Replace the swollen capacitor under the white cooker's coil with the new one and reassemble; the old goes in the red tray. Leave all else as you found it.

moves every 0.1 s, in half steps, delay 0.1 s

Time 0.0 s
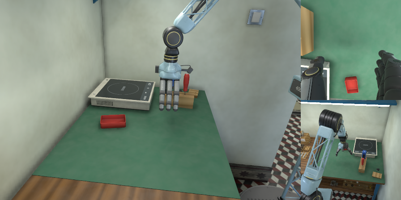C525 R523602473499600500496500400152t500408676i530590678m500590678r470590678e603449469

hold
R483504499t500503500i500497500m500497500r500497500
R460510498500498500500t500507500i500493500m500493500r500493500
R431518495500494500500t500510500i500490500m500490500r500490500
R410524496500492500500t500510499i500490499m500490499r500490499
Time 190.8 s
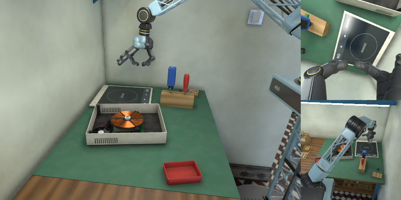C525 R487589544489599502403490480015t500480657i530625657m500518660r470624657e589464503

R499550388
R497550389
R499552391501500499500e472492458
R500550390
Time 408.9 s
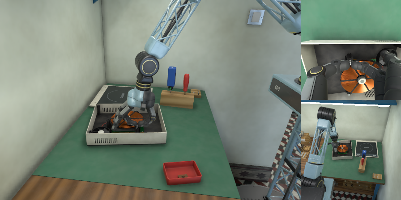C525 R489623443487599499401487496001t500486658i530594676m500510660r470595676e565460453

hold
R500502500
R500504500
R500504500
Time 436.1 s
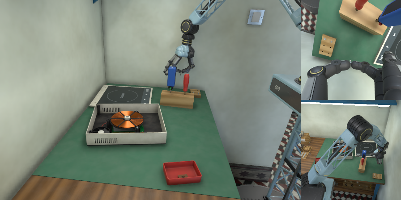C525 R544597566491600497405490471001t500486658i530603674m500511660r470596676e617452511

R404484436500456503500
R407494427500458503500
R410498425500458500500
R409498423499460501500
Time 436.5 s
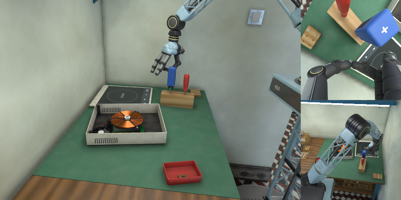C525 R526595553492599494418490444001t500486658i530603674m500511660r470596676e608454509

R409500420499460501500
R411500422500460503500
R411500422500460503500
R409500423499460501500
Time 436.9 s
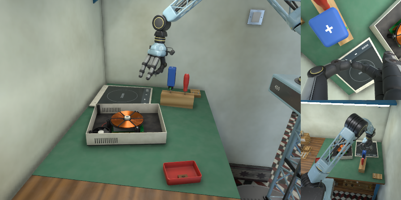C525 R504595534493599491442489420001t500486658i530603674m500511660r470596676e597459506

R409500423500458500500
R411500422500460500500
R409500420499460501500
R411502422499460501500
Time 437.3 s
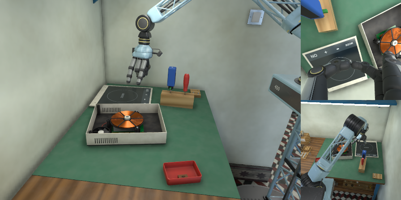C525 R487595518497599489466489407001t500486658i530603674m500511660r470596676e584468502

R412504420499458501500
R415504418500458503500
R422512411500458503500
R434522406500456500500
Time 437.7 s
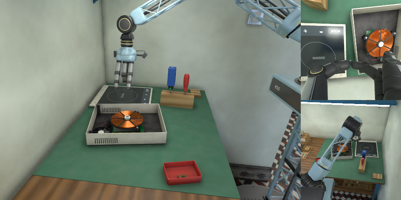C525 R466596498500599488501488401001t500486658i530603674m500511660r470596676e571479496

R447534400500454500500
R461542397499456501500
R477550397499456501500
R486554397499458501500
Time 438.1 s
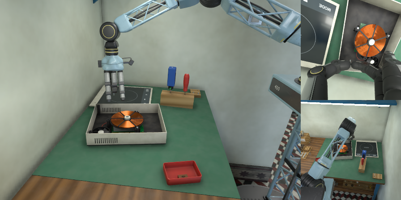C525 R457605476505599488535487407001t500486658i530603674m500511660r470596676e559489487

R491552409500462500500
R494546425500468500500
R496542450500480500500
R498534474499490501500
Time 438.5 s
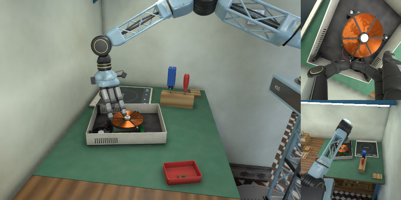C525 R455615460508599489555487417001t500486658i530603674m500511660r470596676e553495480

R500520492
hold
hold
R498502510501502501500
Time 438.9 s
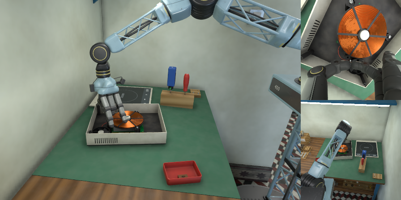C525 R455618458508599489557487419001t500486658i530603674m500511660r470596676e552497480

R496504517
R498504513
R498502504
hold
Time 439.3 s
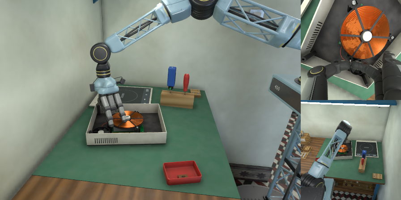C525 R455619461507599489556487418001t500486658i530603674m500511660r470596676e552497481

hold
hold
R500504500501502499500
R500508497
R500510497
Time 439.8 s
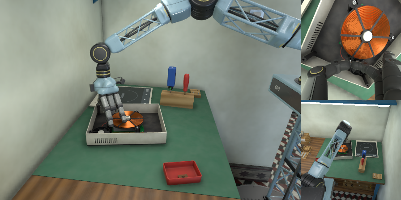C525 R455620461507599490555488418001t500486658i530603674m500511660r470596676e552498480

R501508499
R500506500
R500506500
R500506500
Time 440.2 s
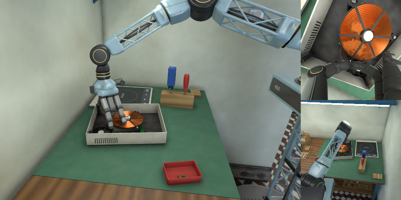C525 R455622460507599490555488418001t500486658i530603674m500511660r470596676e551499480

R500506500
R501504499
R502504496
Rm500493496r500499500
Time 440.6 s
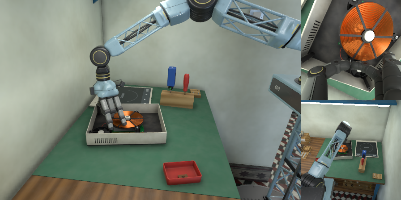C525 R455623460507599490555488418001t500486658i530603674m500511660r470596676e551499480

R501504499
R501506499
R500506500
hold
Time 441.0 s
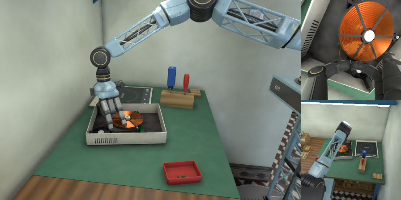C525 R455624460507599490555488418001t500486658i530603674m500511660r470595676e551500480

R500500500
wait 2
Rt500503499i500503498m500496498
Rt500501500i500501500m500499500
Rt500499500m500501500
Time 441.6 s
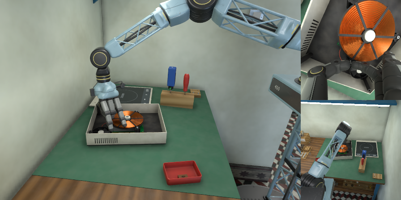C525 R455624460507599490555488418001t500486658i530602674m500511660r470595676e551500480

hold
Rt500498500i500501500m500502500
Rt500496500i500507495m500504500r500510495
Rt500495500i500512492m500506500r500517491
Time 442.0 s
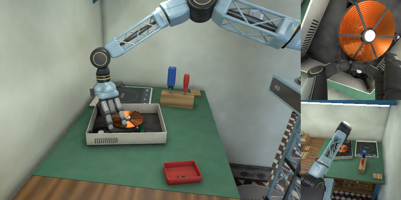C525 R455624460507599490555488418007t500484658i530605672m500514660r470599674e551500480

Ri500516488r500517490
Rr500516489
Ri500507495m500501500r500514489
Ri500505496
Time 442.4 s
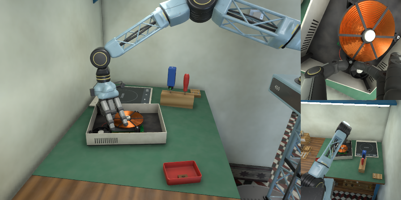C525 R455624460507599490555488418013t500481658i530618663m500517660r470617663e551500480

Ri500505496r500507495
Ri500506495
Rr500502499
R500492500t500499500i500503497
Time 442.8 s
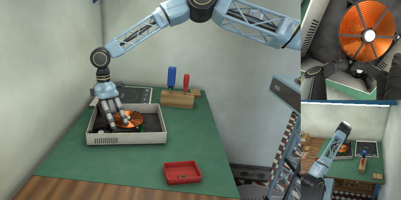C525 R455624460507599490555488418014t500481658i530624658m500517660r470625657e551500480

R500476500e508492509
R505462506497506500500e515478514
R516464518499522501500e520464517
R527470530500540500500
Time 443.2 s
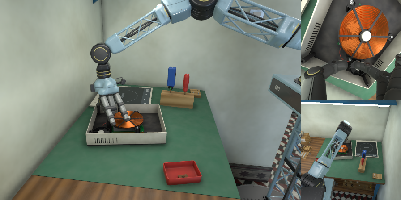C525 R457617462506599489546487412014t500480658i530624657m500517660r470624658e554495482

R538472539500558500500
R542472546503566500500
R542474543503562500500
R535480536501552499500
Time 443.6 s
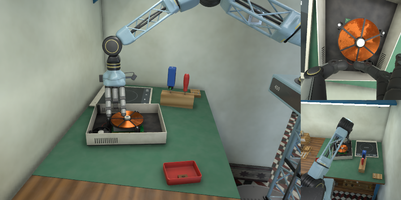C525 R465612470501599489506489401014t500480658i530625657m500517660r470624658e562482485

R524484527501538499500
R515490516500524500500
R508496506500510500500
hold
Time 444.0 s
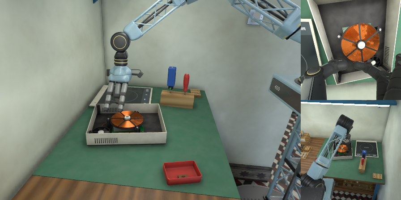C525 R468610475498599489486489402014t500480658i530625657m500517660r470624658e566476486

hold
hold
Rt500498502i500499501m500502502
Rt500487511i500493506m500514511r500494505
Rt500462521i500481514m500539520r500482513
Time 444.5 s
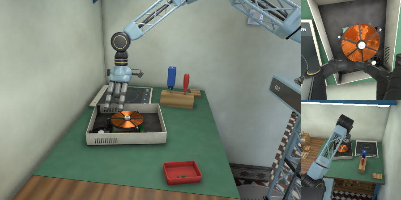C525 R468610474499599489486489402029t500474664i530621660m500525667r470620662e566476486

Rt500443518i500473517m500560516r500473517
Rt500441507i500474515m500556506r500477513
Rt500462499i500482509m500535498r500488505
Rt500480496i500491504m500516497r500498499
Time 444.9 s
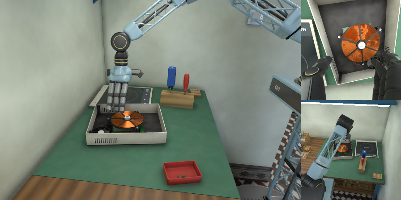C525 R468610474499599489486489402145t500416678i530594677m500584679r470589681e566476486

Rt500491498r500503497
hold
Rt500497499m500501500r500501498
R504496504500508500500t500502499i500497500m500497500r500497499
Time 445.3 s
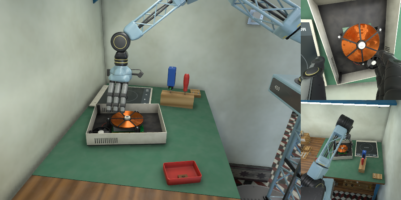C525 R468610474499599489486489402152t500408676i530591678m500590678r470591678e566476486

R513488515501522499500t500506499i500493500m500493500r500493500
R526478525501540499500t500508499i500491500m500490500r500491500
R536472537503556500500t500509500i500490500m500490500r500490500
R543466545503566500500t500510500i500490500m500490500r500490500
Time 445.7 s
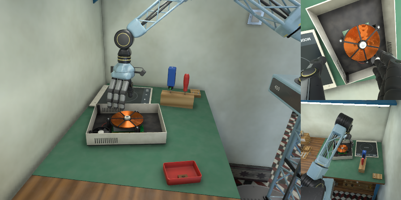C525 R473606480496600491459490409140t500416676i530580678m500580678r470580678e570469484

R546464548501570499500t500509500i500490500m500490500r500490500
R546464548501572499500t500507500i500489500m500489500r500490500
R546464548503572497500t500506500i500489500m500489500r500489500
R546462548503572497500t500506500i500489500m500489500r500489500
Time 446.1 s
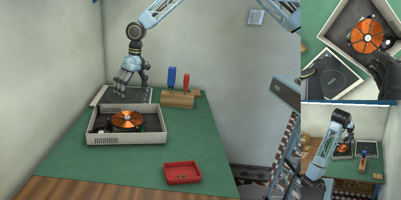C525 R483598490493600495418491444118t500426676i530567678m500567678r470568678e578457479

R544462546502572496500t500507500i500489500m500489500r500489500
R544464549502572496500t500508500i500489500m500489500r500489500
R544466549502572496500t500509499i500488500m500489500r500488500
R544464546500572497500t500510499i500488500m500489500r500488500
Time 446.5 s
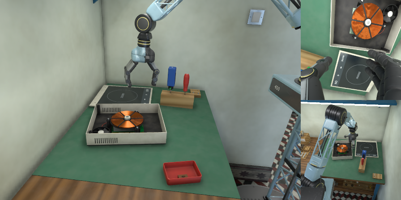C525 R493590501494600500400494496097t500434676i530554678m500554678r470554678e583448473

R544462549500572497500t500510500i500495500m500495500r500495500
R544464549500572497500t500510500i500495500m500495500r500495500
R543466548500572497500t500511500i500498500
R544468549499572496500t500510500
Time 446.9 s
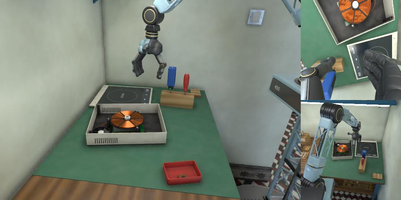C525 R502582512495600502413495549079t500445676i530547678m500547678r470547678e588443468

R544470549499572496500t500501500i500498500m500497500r500497500
R544474549500572497500t500500499i500499500m500499500r500499500
R546476548499572499500t500502500
R546478548499572499500i500499500r500499500
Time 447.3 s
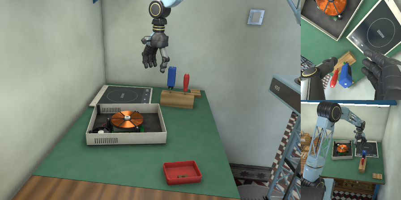C525 R514575524498600502459498591073t500449676i530546678m500545678r470545678e590440465

R544484549497572497500t500501500i500500499m500501500r500501500
R542488546499568499500t500503500i500500499
R538492542499560499500t500502500i500501500
R531494534499550499500e502500509
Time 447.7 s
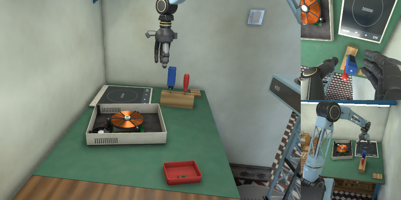C525 R522573532500600501502499600071t500451676i530545678m500545678r470546678e591439465

R521498527500536500500
R516500518500522500500
R508500506500510500500
Ri500499500
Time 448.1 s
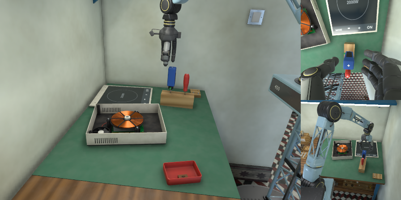C525 R525573537500600500521500598071t500452676i530546678m500546678r470546678e592439466

hold
hold
R517514492504500499500t500498500i500502500m500502500r500502500
R535532488506500497500
R540550485507500499500
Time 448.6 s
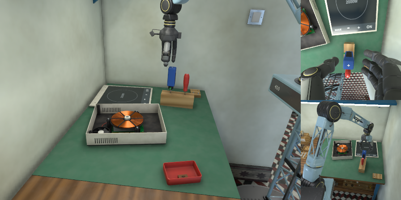C525 R528575535500600502521498598072t500451676i530546678m500546678r470546678e592438465

R535568488507502499500t500499500
R520586493
R506596495
R500588500
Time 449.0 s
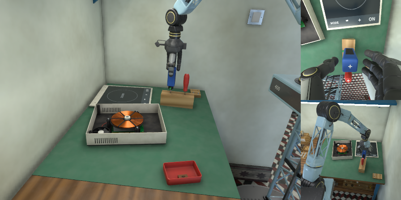C525 R534591534501600505522495597074t500450676i530547678m500547678r470547678e586443467

R500574500
R501554499
R501536499
R500516500
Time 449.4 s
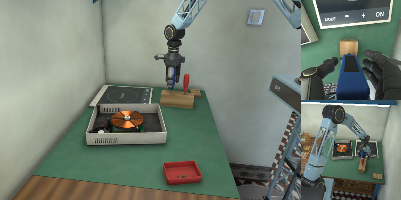C525 R534606534502600505522494597074t500450676i530547678m500547678r470547678e581450471

R501506499
hold
hold
R500498500500498500500t500502500i500498500m500498500r500498500
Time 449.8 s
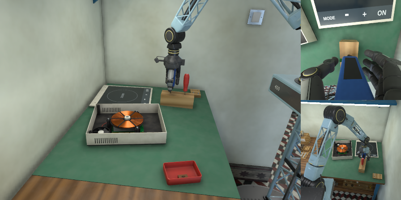C525 R534607534501600505522494597074t500450676i530547678m500547678r470547678e580450472

Rt500505500i500495500m500495500r500495500
R503498503
R501498504t500505500i500495500m500495500r500495500
Rt500500499i500495500m500495500r500495500
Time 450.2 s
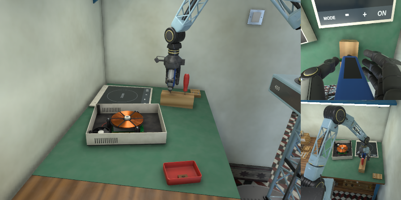C525 R534607534501600505521494598067t500453676i530543678m500543678r470543678e581450472

Rt500502500i500499500m500499500r500499500
R501500501t500505500i500499500m500499500r500499500
Rt500508499i500499499m500499499r500499499
hold
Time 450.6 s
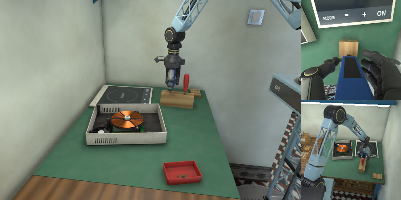C525 R534607534501600505521494598063t500454676i530541678m500540678r470540678e581450472

R501500501501500501500t500509499i500497500m500497500r500497500
Rm500497500r500497500
Rt500507499i500497500m500497500
Rt500499500i500500501m500501500r500501500
